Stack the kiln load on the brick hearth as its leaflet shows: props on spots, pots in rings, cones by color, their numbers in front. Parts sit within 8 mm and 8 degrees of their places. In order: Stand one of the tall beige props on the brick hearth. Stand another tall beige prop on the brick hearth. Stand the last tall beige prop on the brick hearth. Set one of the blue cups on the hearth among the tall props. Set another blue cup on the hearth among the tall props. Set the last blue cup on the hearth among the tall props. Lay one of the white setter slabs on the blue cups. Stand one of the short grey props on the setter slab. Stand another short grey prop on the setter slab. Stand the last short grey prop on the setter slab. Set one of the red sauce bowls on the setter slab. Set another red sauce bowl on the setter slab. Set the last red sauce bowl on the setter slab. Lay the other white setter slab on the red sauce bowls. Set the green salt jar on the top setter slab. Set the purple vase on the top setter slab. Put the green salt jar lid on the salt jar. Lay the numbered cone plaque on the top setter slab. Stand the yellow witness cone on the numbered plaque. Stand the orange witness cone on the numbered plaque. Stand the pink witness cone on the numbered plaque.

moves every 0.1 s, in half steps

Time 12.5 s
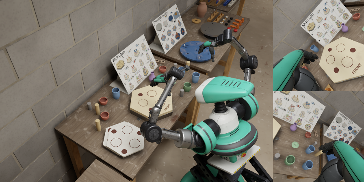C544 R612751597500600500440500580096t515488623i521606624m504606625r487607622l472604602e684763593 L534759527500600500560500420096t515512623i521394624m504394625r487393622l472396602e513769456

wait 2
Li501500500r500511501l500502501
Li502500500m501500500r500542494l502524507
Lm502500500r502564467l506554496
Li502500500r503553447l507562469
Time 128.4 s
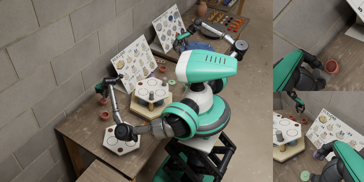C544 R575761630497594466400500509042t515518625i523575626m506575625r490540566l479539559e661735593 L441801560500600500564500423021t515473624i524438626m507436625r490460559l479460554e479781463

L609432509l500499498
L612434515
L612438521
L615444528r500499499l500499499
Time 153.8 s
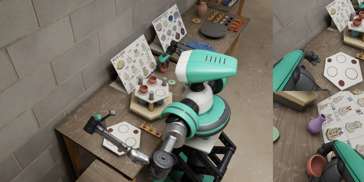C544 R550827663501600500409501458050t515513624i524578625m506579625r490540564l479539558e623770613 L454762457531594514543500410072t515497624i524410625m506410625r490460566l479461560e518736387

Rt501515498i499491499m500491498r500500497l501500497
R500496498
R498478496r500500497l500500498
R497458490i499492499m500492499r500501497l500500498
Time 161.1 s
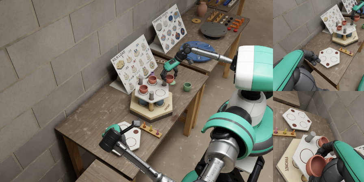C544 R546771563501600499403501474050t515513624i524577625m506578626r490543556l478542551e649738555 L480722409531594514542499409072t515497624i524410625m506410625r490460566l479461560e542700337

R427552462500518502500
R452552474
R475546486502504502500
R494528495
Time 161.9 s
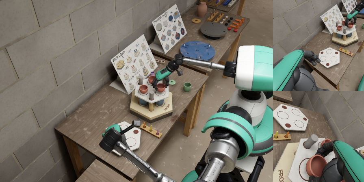C544 R535783557500600500402500482050t515513624i524577625m506578626r490543556l478542551e640744552 L481722409531594514542500409072t515497624i524410625m506410625r490460566l479461560e542700337

R500510498
R502520498
R502524500
R500520500
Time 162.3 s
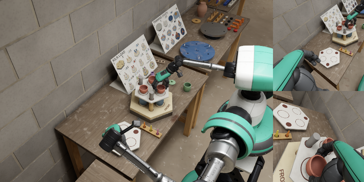C544 R535786557500600500402500482050t515513624i524577625m506578626r490543556l478542551e641745551 L480722409532594514542500409072t515497624i524410625m506410625r490460566l479461560e542700337

R500512500
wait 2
Rt500512499i500494499m499494498
Rt500504500i500498500m500498500
R500500500t500499500i500501500m500501500
Rt500499500i500502500
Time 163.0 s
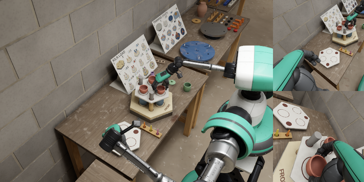C544 R535788557500600500402500482052t515511624i524578625m506579626r490543556l478542551e641746551 L481722408531594514542500409072t515497624i524410625m506410625r490460566l479461560e542700337

Rt500498500i500502500m500502500
R500498500t500498500i500502500m500503500
R500486500t500495500i500507500m500507500r500499501l500499501
R500472500t500491500i499511500m500510500r500497503
R500464500t500494500r500498506l501498505
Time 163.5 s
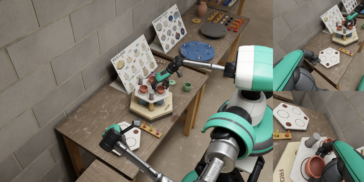C544 R535785557500600500402500482064t515506624i524585626m506586626r490541557l478541552e640745552 L481722409532594514542500409072t515497624i524410625m506410625r490460566l479461560e542700337

R500462500r500499504l501499503
R500474500r500500503l501499506
Rr500500502
Rl500499504
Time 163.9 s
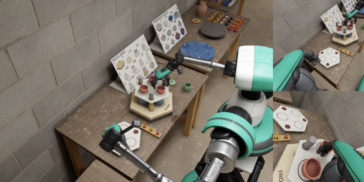C544 R535780557500600500402500483072t515503624i523590625m506590626r490540562l479539557e640744552 L481722409532594514542500409072t515497624i524410625m506410625r490460566l479461560e542700337

Rr500500502l500500502
R500496498t500504500i500498500m500497500r500500503 L500504502t500497500i500503500m500503500
R497474490504494500500t500509500i500492500m500492500 L503530516498508504500t500491500i500508500m500508500
R492452479508484501500t500513500i500488500m500488500 L506556530499520510500t500488500i500512500m500512500
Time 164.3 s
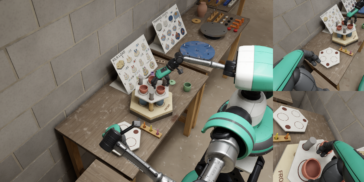C544 R535778556500600501402500481066t515506624i523588625m506587626r490540565l478539559e640743553 L481724410531594513540500408066t515494624i524413625m506413625r490460566l479461560e542700337

R482454457516470501500t500512500i500489500m500488500 L507570538498534518500t500488500i500512500m500512500
R477472438522456500500t500511500i500488500m500488500 L507570540496546524500t500489500i500512500m500512500
R474484430528448502500t500510500i500488500m500489500 L507566538494554529500t500490500i500511500m500511500
R474490430530442501500t500508500i500495500m500494500 L507562536495558531500t500491500i500505500m500505500
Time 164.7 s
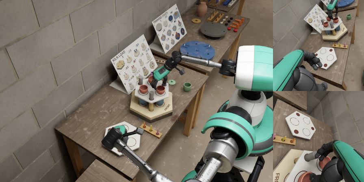C544 R530771546497599516411505454037t515520624i523573626m506572626r490540566l478539559e633742552 L482739418517598503510501401037t515480624i524428625m506428625r490460566l479461560e537704340

R476494430530440501500t500502500i500495500m500496500 L509560533495558531500t500497500i500504500m500504500
R478500432530440501500t500503500 L511560533495558531500t500497500
R478508434530442501500t500502499i500496499m500497499e459492491 L511560531495558531500t500498499i499503499m500503499r500500499l500500499
R478516434530442501500t500501500i500499500m500499500 L511560531495558531500t500499500i500501500m500501500l500499500
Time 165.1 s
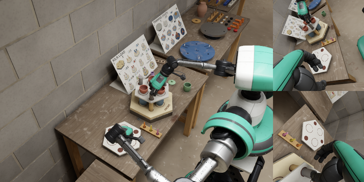C544 R525771532485593534439518423028t515525624i523568625m506568626r490540566l478539559e623740550 L483752424494600496468494405028t515475624i524432625m506432625r490460566l479461560e532710344

R481526437530440501500t500501500 L511562531495558531500t500499500
R481534439530440503500 L510562529495558533500
R483540443530440503500 L508562529495560533500
R484544447530442501500 L508560529495560531500l500501500
